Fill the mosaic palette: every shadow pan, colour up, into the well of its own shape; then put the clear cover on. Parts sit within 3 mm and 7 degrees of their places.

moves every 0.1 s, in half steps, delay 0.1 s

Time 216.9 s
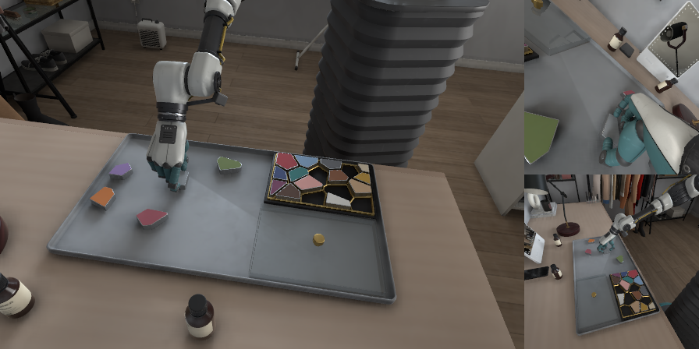C544 R460632382501600500492500400026t516518607i516575608m506544567r490540560l479540554e490545471

hold
Rm500500497r500501498l500501498
hold
hold
R504490501m500501499r500501499l500501499
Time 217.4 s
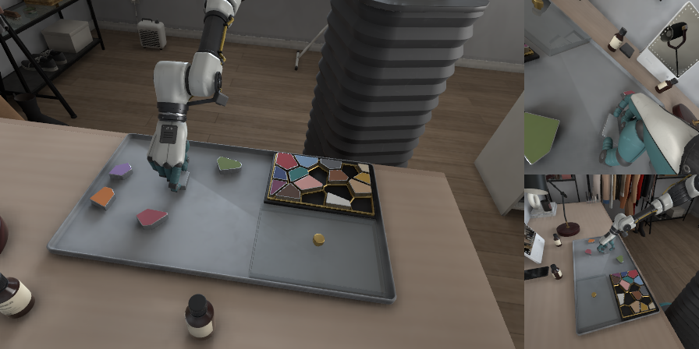C544 R461632382501600500492500400026t516519607i516576608m506544564r490541557l479541552e490545471

R504484501
R503474500
R506468500500502500500r499501499
R517460497500510500500
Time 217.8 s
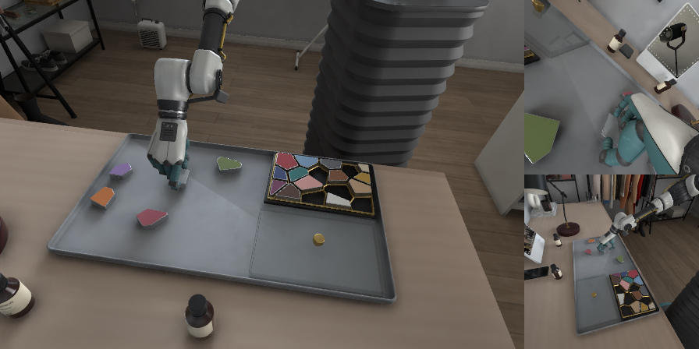C544 R461630382501600500492500400026t516519607i516576608m506545563r490542556l478542551e489543472

R535458495500520500500
R554462491500532500500
R566470489500540500500
R579478488500550500500
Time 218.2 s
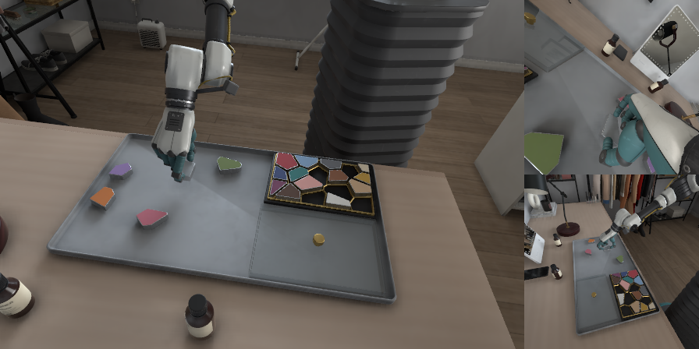C544 R466623381500600500480501402026t516519607i516576608m506545563r490543556l478542551e486540476

R590484485499558501500
R600488481499564501500
R602492479499566501500
R603496480500566500500
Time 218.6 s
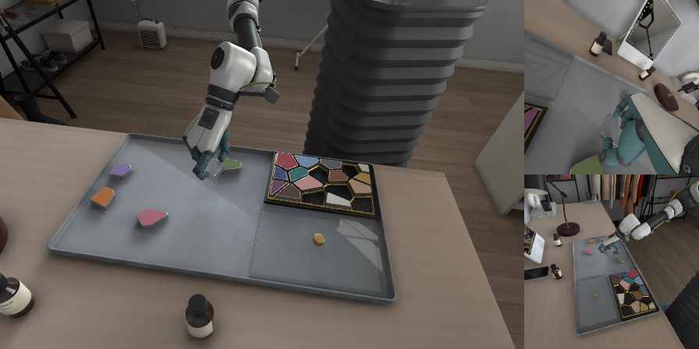C544 R483620379500600500446500416026t516519607i516576608m506545563r490543556l478542551e498554479

R604498482500566500500
R603500483501564501500
R602498482501564501500
R602498482501564501500
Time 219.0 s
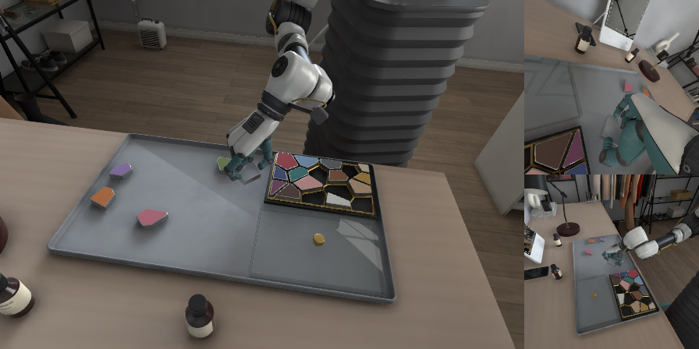C544 R503619375500600499415500447026t516519607i516576608m506545563r490543556l478542551e528572469

R604498482500566500500
R597502483501562501500
R588504485501554501500i501494498
R571512488500544500500t500503500i500497500
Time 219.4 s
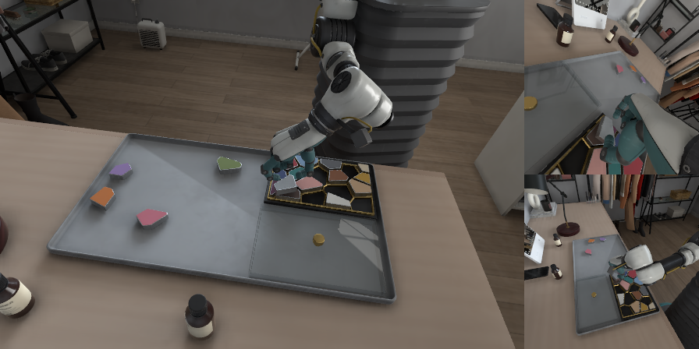C544 R522620371500600499401500488018t516524605i517569606m506545563r490543556l478542551e553576455

R555518492500534500500t501501502i500497502m500499511r500498510l501497509
R534514497501522499500t501501501i500497502
Rt501502501i500496501
Rt501504500i501495500m500500503r500500503
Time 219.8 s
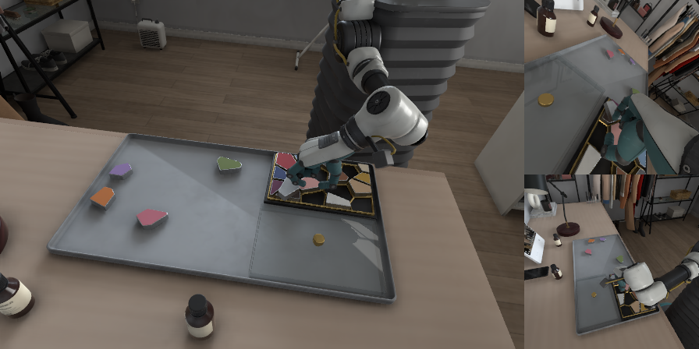C544 R534623369500600500401500513013t517526606i517566608m506543571r490540563l479539557e564573447

R501498501500500500500t500504500i500495500
Rt500504500i501495500
Rt500503500i501495500
Rt500503500i501495500
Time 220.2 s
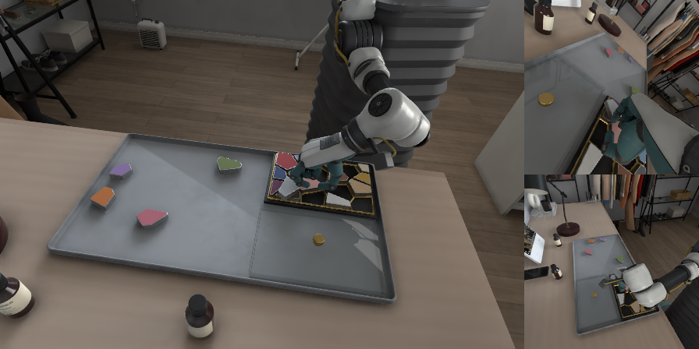C544 R534623369500600500401500514006t517530606i518560608m506543574r490540566l479539560e564573446

Rt500503500i500495500
Rt500503500i500495500
Rt500503500i500495500
Rt500503500
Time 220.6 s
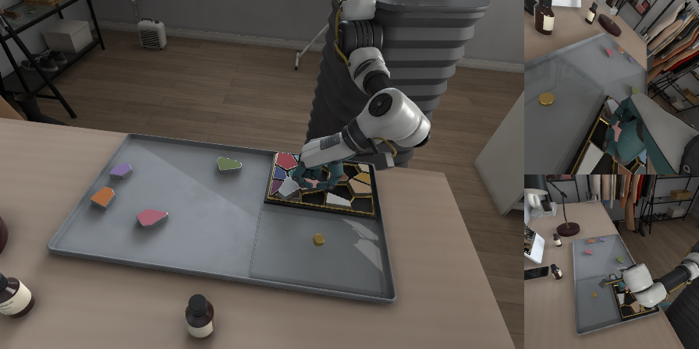C544 R534623369500600500401500514000t517534607i519554608m506543574r490540566l479539560e564573446

R501496501t500504500
R501492501t500504500
R501484501t500498500i499508500
R499472501500494500500t499485499i498519499
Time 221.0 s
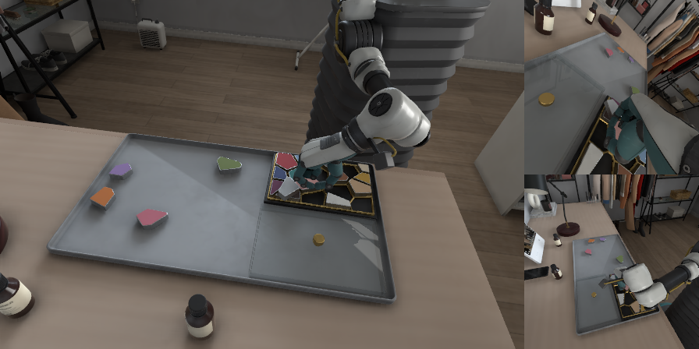C544 R534623369500600500401500514000t517538607i519551608m506543574r490540566l479539560e564573446

R494462503500486500500t498476503i496527502
R489462503500476503500t498482503
R484466504500468503500t498489502
R480476503500460503500
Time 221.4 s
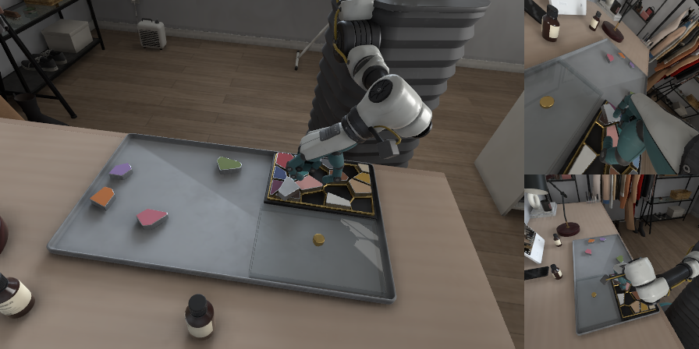C544 R533617369500600500400500506027t516518609i516577610m506543574r490540566l479539560e563574448

R479484504499456501500t500497500i500501500
R477490503499452501500
R477494503499452501500
R477496503499454504500
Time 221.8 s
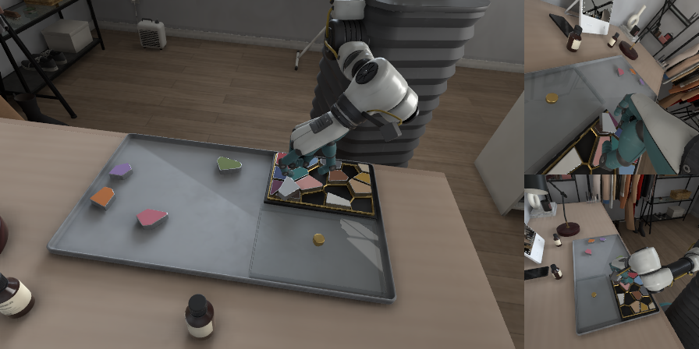C544 R529614370498600500403498477033t515514610i515580610m506543574r490540566l479539560e559576456

R477498503497454503500
R479500504499458501500
R482504504499462501500
R486508503499468501500
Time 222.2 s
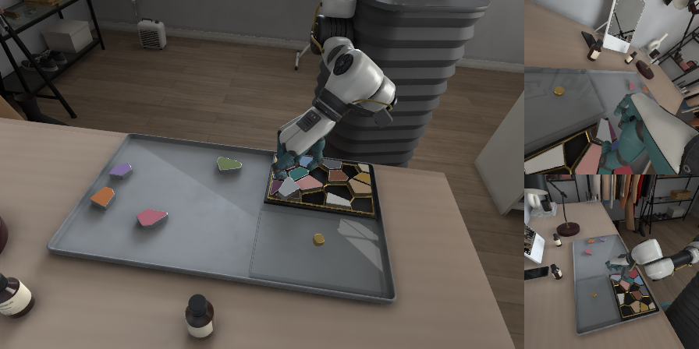C544 R524614370497600498414497449033t515513610i515580610m506543574r490540566l479539560e551577464

R490512502499476501500
R494512500499484501500
R497512500500492500500
R500506500500496500500
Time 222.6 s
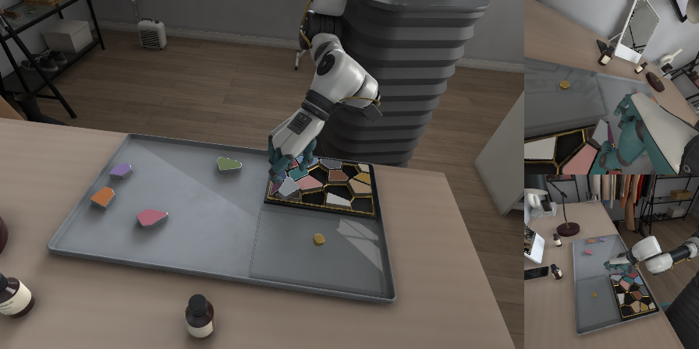C544 R521616371497600497425495434033t515513610i515580610m506543574r490540566l479539560e545576469

hold
hold
hold
R501488501
R501480501
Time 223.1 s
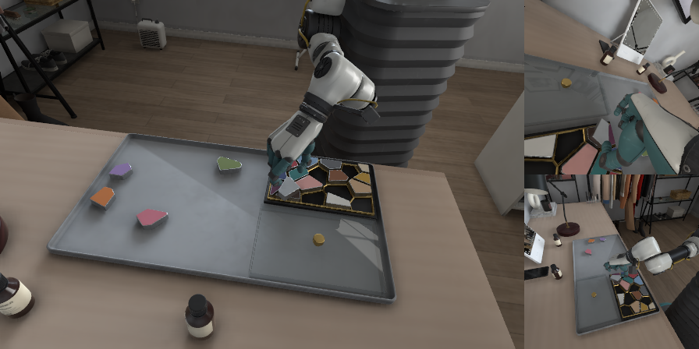C544 R521617371497600497426496433033t515513610i515580610m506543574r490540566l479539560e544576469

R500480500
hold
hold
R503498500
